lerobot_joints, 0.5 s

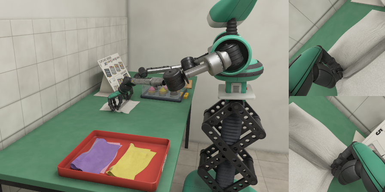R joints 61 15 -60 54 32 -52 34, 676 -87 15, 2 2 -100, 99 10 3, 0, tips 14 35 122, 21 46 124, 4 44 123, -12 47 122, -28 49 109. L joints 67 19 -73 53 45 -46 34, 680 109 14, 2 -2 -100, -99 14 -2, 0, tips 15 -35 123, 21 -46 124, 5 -45 124, -12 -47 122, -28 -49 109. Torso joints 280. Base. Camera 98 1537 585, 25 -92 -30, -96 -27 2
{"right_j1.pos": 60.9, "right_j2.pos": 14.6, "right_j3.pos": -59.8, "right_j4.pos": 54.4, "right_j5.pos": 32.1, "right_j6.pos": -51.7, "right_j7.pos": 34.5, "right_grip.pos": 0, "right_thumb_x.pos": 14.4, "right_thumb_y.pos": 35.1, "right_thumb_z.pos": 122.1, "right_index_x.pos": 20.8, "right_index_y.pos": 45.6, "right_index_z.pos": 124.0, "right_middle_x.pos": 4.1, "right_middle_y.pos": 44.5, "right_middle_z.pos": 123.3, "right_ring_x.pos": -12.4, "right_ring_y.pos": 46.6, "right_ring_z.pos": 122.0, "right_little_x.pos": -27.5, "right_little_y.pos": 49.0, "right_little_z.pos": 109.4, "left_j1.pos": 67.5, "left_j2.pos": 19.3, "left_j3.pos": -73.4, "left_j4.pos": 53.4, "left_j5.pos": 45.3, "left_j6.pos": -46.0, "left_j7.pos": 34.5, "left_grip.pos": 0, "left_thumb_x.pos": 15.2, "left_thumb_y.pos": -35.0, "left_thumb_z.pos": 122.8, "left_index_x.pos": 20.9, "left_index_y.pos": -45.9, "left_index_z.pos": 124.1, "left_middle_x.pos": 5.3, "left_middle_y.pos": -44.5, "left_middle_z.pos": 123.6, "left_ring_x.pos": -12.5, "left_ring_y.pos": -46.9, "left_ring_z.pos": 121.8, "left_little_x.pos": -28.0, "left_little_y.pos": -48.7, "left_little_z.pos": 109.4, "t1.pos": 279.5, "forward.pos": 0.0, "left.pos": 0.0, "turn_left.pos": 0.0}

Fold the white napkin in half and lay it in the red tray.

{"right_j1.pos": 61.5, "right_j2.pos": 15.8, "right_j3.pos": -59.1, "right_j4.pos": 57.4, "right_j5.pos": 32.4, "right_j6.pos": -54.4, "right_j7.pos": 34.7, "right_grip.pos": 0, "right_thumb_x.pos": 19.4, "right_thumb_y.pos": 66.4, "right_thumb_z.pos": 107.1, "right_index_x.pos": 18.4, "right_index_y.pos": 26.9, "right_index_z.pos": 113.8, "right_middle_x.pos": 4.7, "right_middle_y.pos": 37.3, "right_middle_z.pos": 119.2, "right_ring_x.pos": -12.4, "right_ring_y.pos": 46.5, "right_ring_z.pos": 122.0, "right_little_x.pos": -27.4, "right_little_y.pos": 48.9, "right_little_z.pos": 109.4, "left_j1.pos": 68.5, "left_j2.pos": 20.8, "left_j3.pos": -72.6, "left_j4.pos": 56.5, "left_j5.pos": 45.5, "left_j6.pos": -48.6, "left_j7.pos": 34.7, "left_grip.pos": 0, "left_thumb_x.pos": 20.2, "left_thumb_y.pos": -68.9, "left_thumb_z.pos": 105.8, "left_index_x.pos": 17.9, "left_index_y.pos": -26.8, "left_index_z.pos": 114.1, "left_middle_x.pos": 5.3, "left_middle_y.pos": -35.6, "left_middle_z.pos": 118.7, "left_ring_x.pos": -12.5, "left_ring_y.pos": -46.9, "left_ring_z.pos": 121.8, "left_little_x.pos": -27.9, "left_little_y.pos": -48.7, "left_little_z.pos": 109.4, "t1.pos": 279.5, "forward.pos": 0.0, "left.pos": 0.0, "turn_left.pos": 0.0}
